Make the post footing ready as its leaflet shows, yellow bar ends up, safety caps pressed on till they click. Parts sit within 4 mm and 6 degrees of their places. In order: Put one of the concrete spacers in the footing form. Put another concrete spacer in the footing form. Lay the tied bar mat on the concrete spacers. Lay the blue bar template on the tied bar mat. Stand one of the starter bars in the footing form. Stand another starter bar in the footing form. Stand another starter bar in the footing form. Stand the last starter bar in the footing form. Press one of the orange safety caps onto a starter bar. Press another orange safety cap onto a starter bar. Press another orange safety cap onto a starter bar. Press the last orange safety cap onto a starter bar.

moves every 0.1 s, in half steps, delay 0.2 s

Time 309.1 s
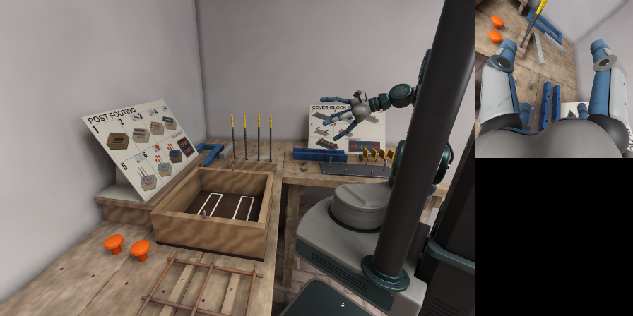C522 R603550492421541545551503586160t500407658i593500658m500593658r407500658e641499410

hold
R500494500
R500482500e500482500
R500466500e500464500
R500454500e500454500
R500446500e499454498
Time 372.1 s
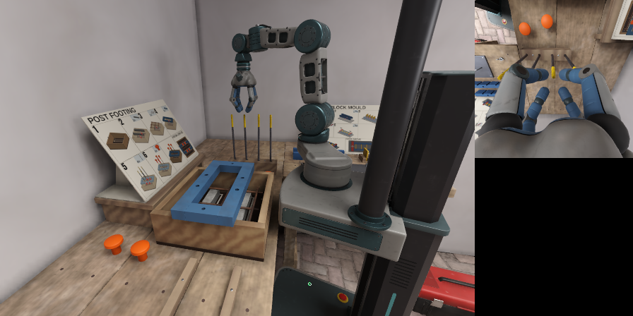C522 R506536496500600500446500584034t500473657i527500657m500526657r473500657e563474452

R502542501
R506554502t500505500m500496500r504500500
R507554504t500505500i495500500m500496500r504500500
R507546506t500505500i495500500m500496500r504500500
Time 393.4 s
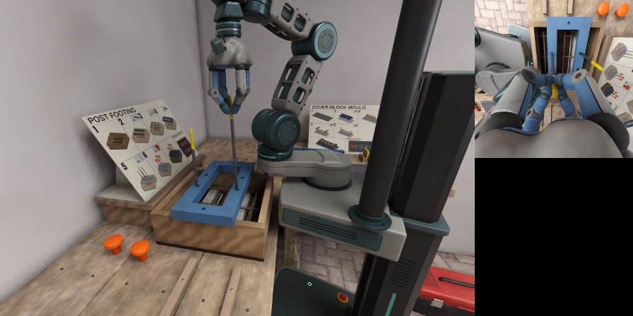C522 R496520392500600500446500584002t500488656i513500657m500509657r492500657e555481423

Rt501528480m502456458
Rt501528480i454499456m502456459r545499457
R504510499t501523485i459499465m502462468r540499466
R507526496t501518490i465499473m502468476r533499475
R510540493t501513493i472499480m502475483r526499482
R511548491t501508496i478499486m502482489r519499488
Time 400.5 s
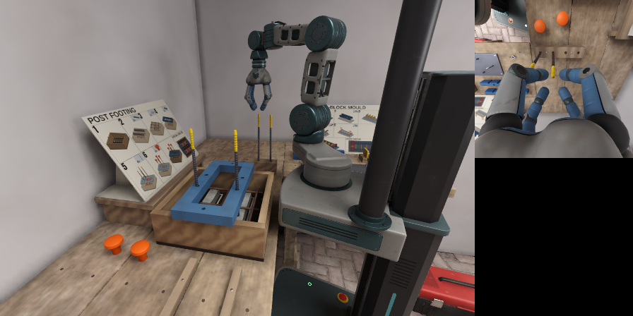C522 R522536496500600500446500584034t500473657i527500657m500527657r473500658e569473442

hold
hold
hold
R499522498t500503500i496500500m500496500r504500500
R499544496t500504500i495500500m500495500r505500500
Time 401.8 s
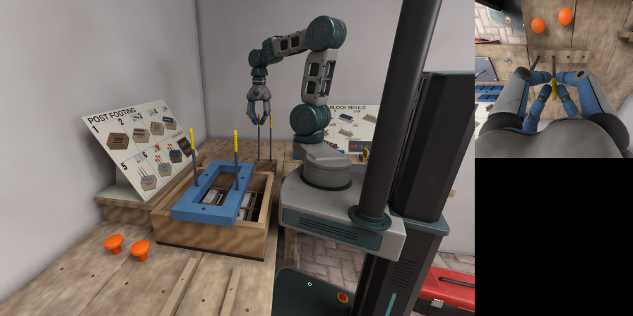C522 R522551495500600500446500584015t500482657i517500658m500517658r483500658e570473442

R500500500t500504500i495500500m500495500r506500500
Rt500499500i499500500m500495500r501500500
Rt500506497i490500495m500490495r510500495
Rt500519488i471500480m500472480r530500479
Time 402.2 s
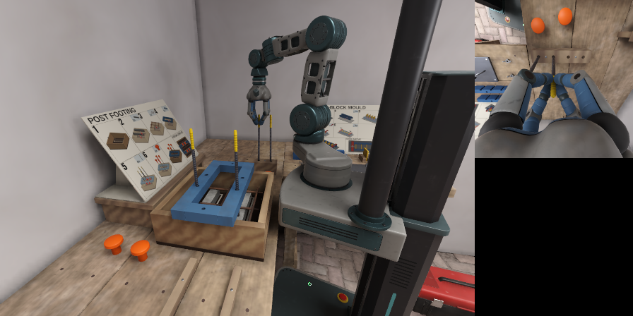C522 R522551495500600501446499584007t500486658i513500659m500512658r487500659e570473442

Rt500530479i457500463m500459463r544500462
Rt500533475i454500456m500456457r547500455
Rt500532476m500457459r546500457
Ri455500457r545500457
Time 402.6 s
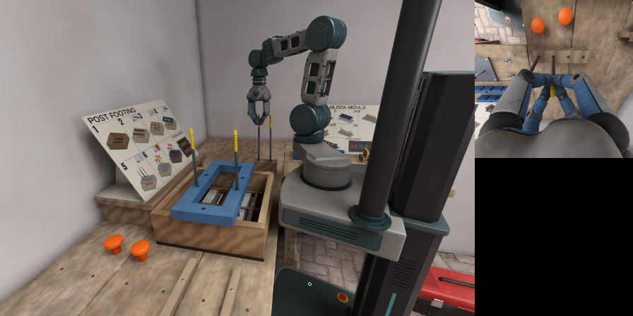C522 R522551495500600500446500584002t500487656i511500657m500509657r490500657e570473442

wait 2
R500476500
R500452500
R500438500
R498432499
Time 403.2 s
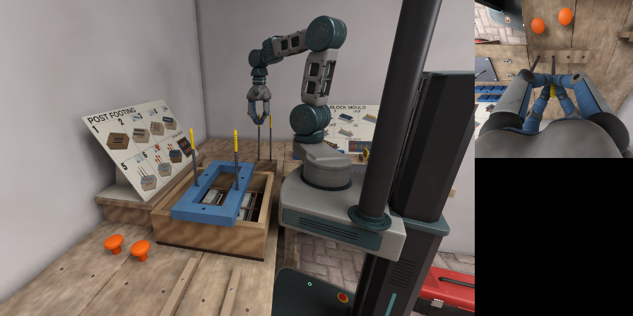C522 R522548495500600501446499584002t500487656i511500657m500509657r490500657e570473441

R493428496
R486426490
R470424475
R451424459
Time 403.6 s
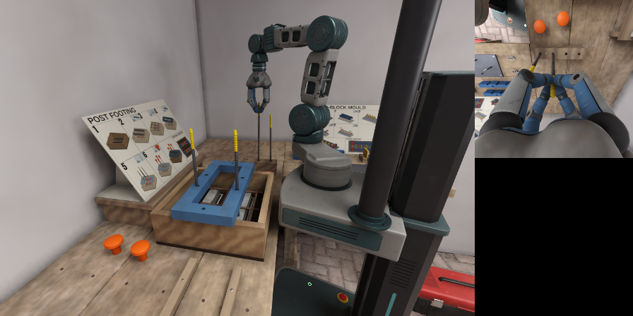C522 R521532494500600501446499584002t500487656i511500657m500509657r490500657e569474440

R439432443e474500505
R434442431
R435454421498500499500
R435462415
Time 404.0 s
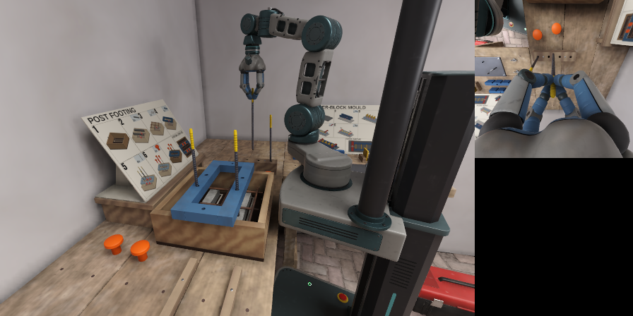C522 R511519485500600501446499584002t500487656i511500657m500509657r490500657e564474440

R434472410i455499457r545499457
R437480409i455499457r545499456
R439486408i455499457r545499456
R440492406i455499457r545499456
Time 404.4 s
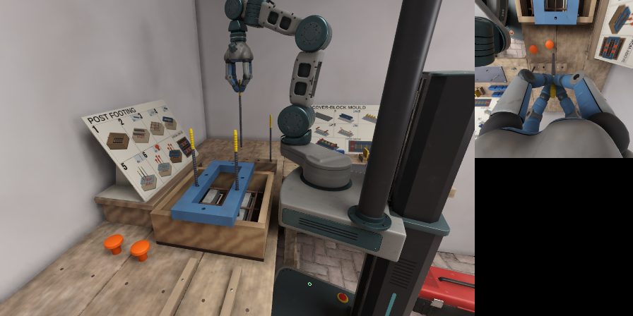C522 R498511467500600501446500584002t500487656i511500657m500509657r490500657e557474438

R442498404i455498457r545498457
R445502403i455498457r545498457
R447506402i455498457r545498457
R450510405i455498457r545498457e462498487
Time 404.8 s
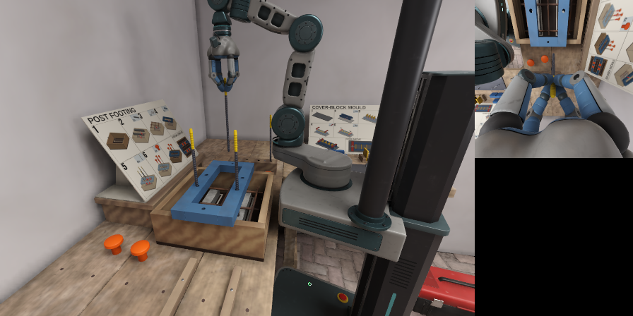C522 R486510447500600501446500584002t500487656i511500657m500509657r490500657e549474435

R456514415i455498457r545498457
R463516427i455498457r545498457
R472516444i455498457r545498457
R481516459i455498457r545498457
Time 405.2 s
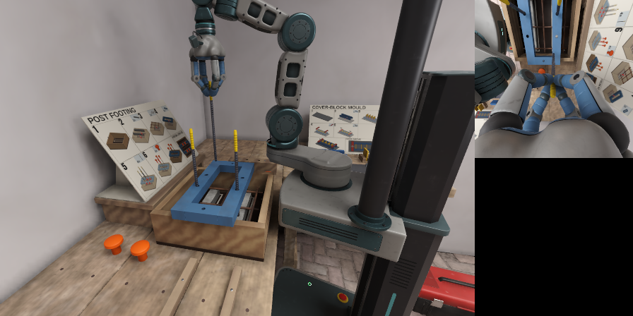C522 R475513428500600500446500584002t500487656i511500657m500509657r490500657e542473431

R490508478i455498457r545498457
Ri455498457r545498457
Ri455498457r545498457
Ri455498457r545498457
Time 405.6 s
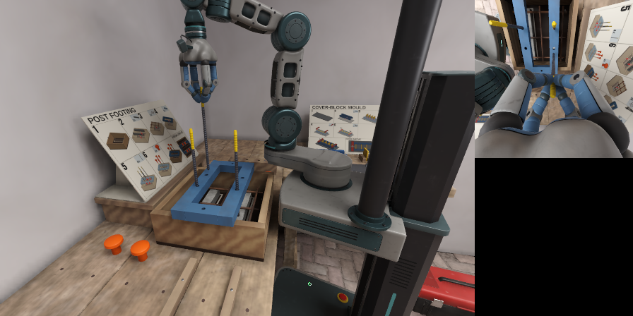C522 R472515421500600500446500584002t500487656i511500657m500509657r490500657e539473430

Ri455498457r545498457
R501500498i455498457r545498457
R500500494i455498457r545498457
R497498489i455498457m500458460r545498457
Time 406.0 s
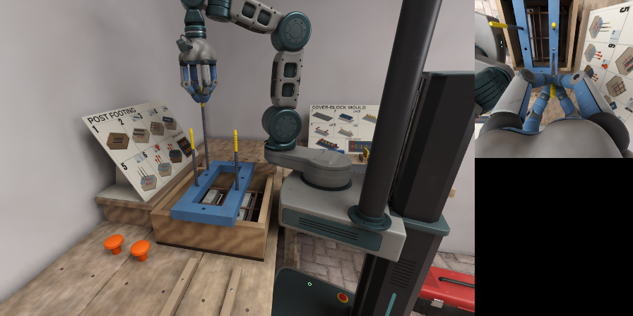C522 R472515421500600500446500584002t500487656i511500657m500509657r490500657e539473430

R495498488i455498457r545498457
R497500489i455497457r545497457
R499500489i455497457r545497457
R497500489i455497457r545497457
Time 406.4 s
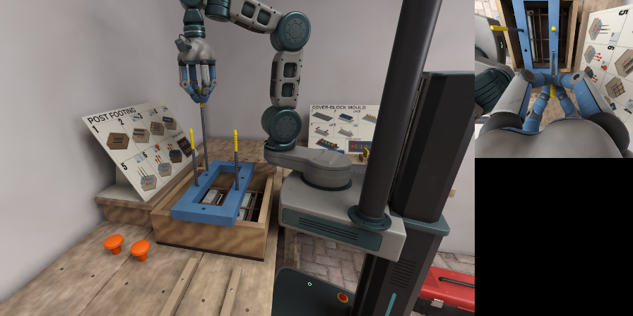C522 R471515419500600500446500584002t500487656i511500657m500509657r490500657e539473429

R496502493i455497457r545497457
R499506496i455497457r545497457
R501508498i455497457r545497457
R500508500i455497457r545497457
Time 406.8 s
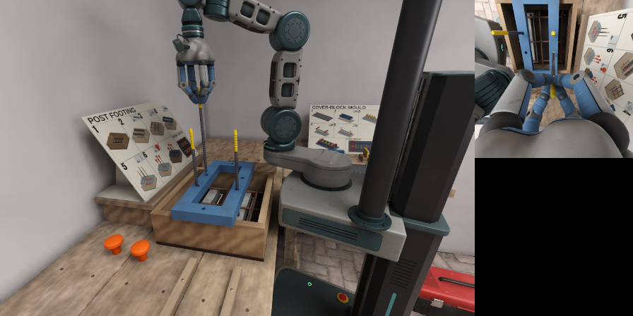C522 R471516417500600500446500584002t500487656i511500657m500509657r490500657e538473429

R500510500i455497457r545497457
R502510501i455497457m501458461r545497457
R502510501i455497457r545497457
R500510500i455497457r545497457
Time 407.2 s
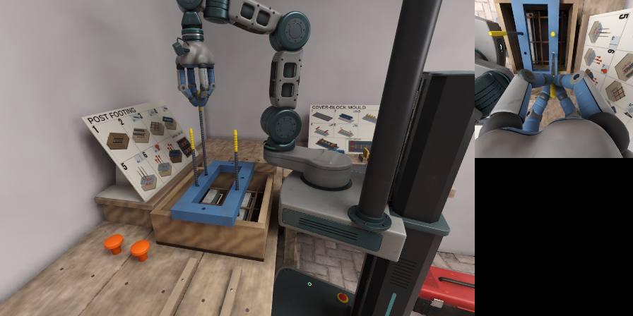C522 R471518417500600500446500584002t500487656i511500657m500509657r490500657e539473429

Ri455497457r545497457
Ri454497456r545497457
Ri454497456r545497457
Ri454497456m501459461r545497457
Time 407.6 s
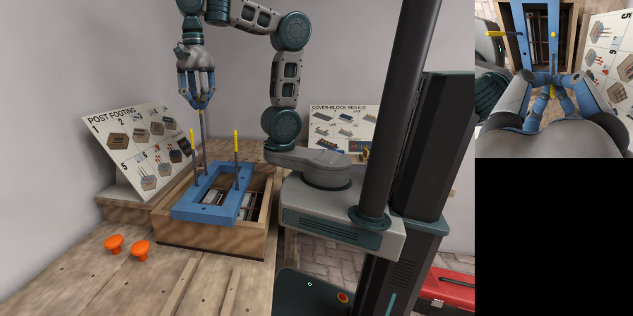C522 R471520417500600500446500584002t500487656i511500657m500509657r490500657e539473429

Ri455497456r545497457
R500506500t500528480i459497463m501463468r541497464
R501522498t500523485i464496472m501470476r535496472
R501538496t500518489i471496480m501477484r528496480
R503548497t500513493i479495487m501485491r520495487
R503552497t500510495i483495490m501489494r516495490
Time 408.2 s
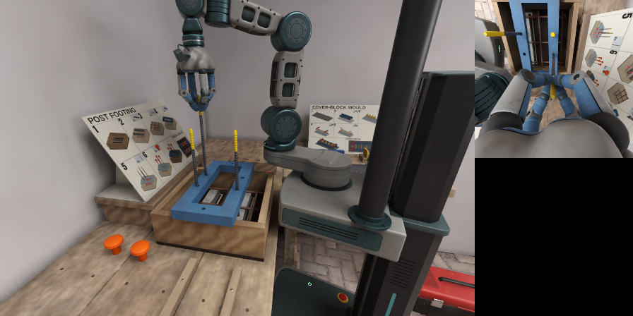C522 R471523416500600500446500584003t500487656i511500657m500509657r490500657e540473429

R500552500t500509496i485495491m501492495r514495492
R499548502t500508497i487496493m501493496r513496493
R501544502t500507497i488496494m501494497r512496494
R502536501i489496494m501495497r510496494
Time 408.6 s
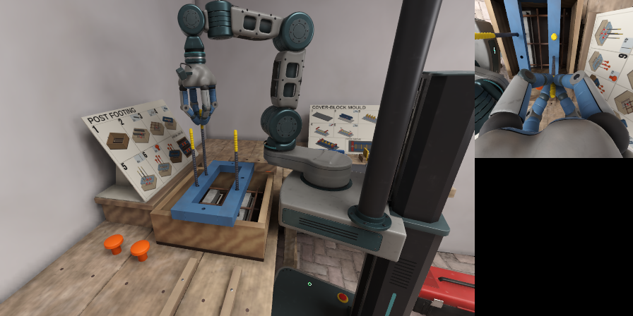C522 R471535416500600500446500584005t500486657i512500657m500510657r489500658e541473430

R500528500t500506497i489497494m501495497r510497495
R500518500i490497494m501495497r510497495
Ri490497495m501495498r509497495
Ri491497495m501496498r509497495
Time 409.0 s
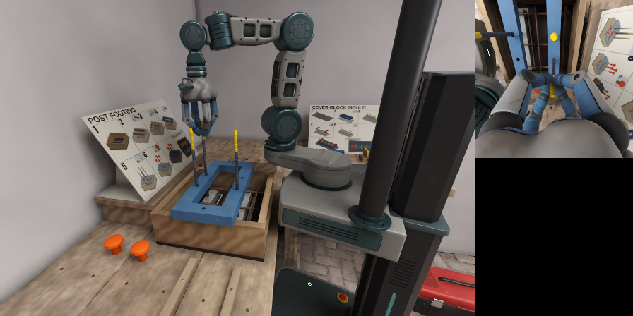C522 R471542416500600500446500584005t500486657i512500657m500511657r488500658e541473430

Rt500505498i491497496m501496498r509497496
Ri491497496m501495498r509497496
R500500500i491497496m501496498r509497496
Ri491497496m501496498r509497496
R500500500i491497495r509497495
Ri491497495r509497495
Ri491497495r509497495
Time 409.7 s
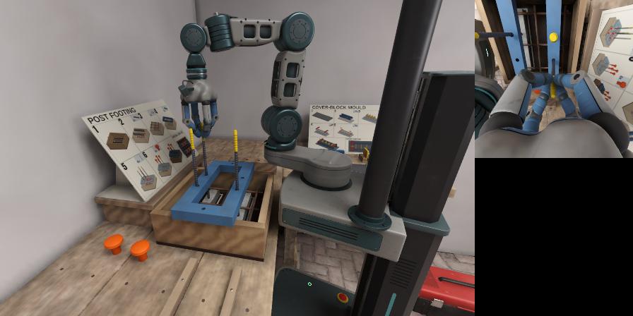C522 R471541416500600500446500584008t500485658i514500658m500512658r487500658e541473430

Ri491497496m501496498r508497496
Ri491497496m501496498r508497496
Ri491497496m501496498r508497496
Ri491497495m501496498r508497496
Rt500503499i495499498m500498499r504499498
Rt500501500i501500500m500499500r501500500
Rt500498500i502500500m500502500r498500500
Rt500496500i504500500m500504500r496500500
Rt500491499i510500499m500511499r490500499
Rm500509500
Rt500497500i506500500
Rr498500500
hold
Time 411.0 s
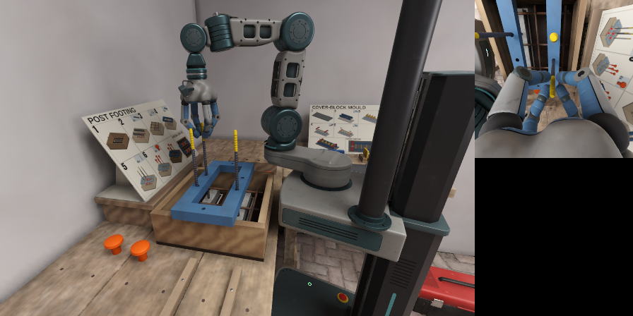C522 R471542416500600500446500584024t500477657i522500657m500521657r479500657e541473430

Ri499500500
hold
hold
hold
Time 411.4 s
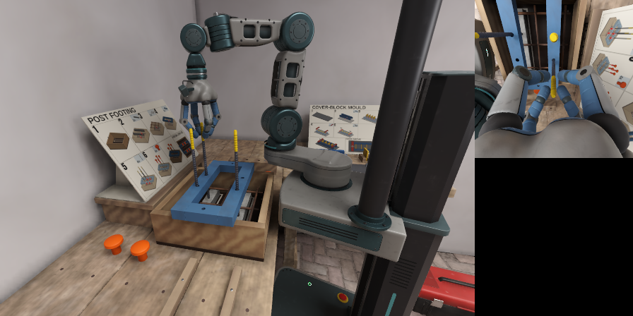C522 R471542416500600500446500584025t500478657i522500658m500522658r478500658e541473430

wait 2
R500478500t500495500i505500500m500505500r495500500
R500458500
R500442500
R501436502
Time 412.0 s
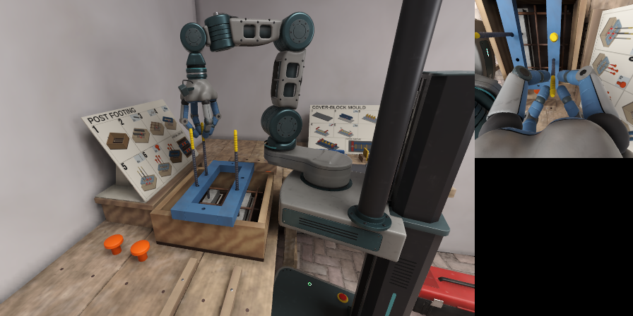C522 R471537416500600500446500584031t500474657i525500658m500525658r475500658e542473430

R511432513
R523432527
R541442551
R557454570e547504524
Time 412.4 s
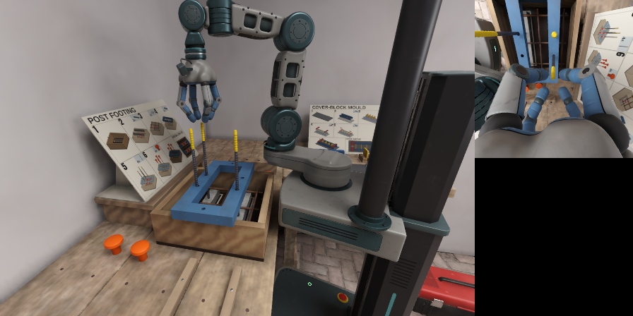C522 R473523419500600500446500584034t500473657i527500658m500527658r473500658e543474430

R566466581e555504526
R569476584
R570486582
R570492582
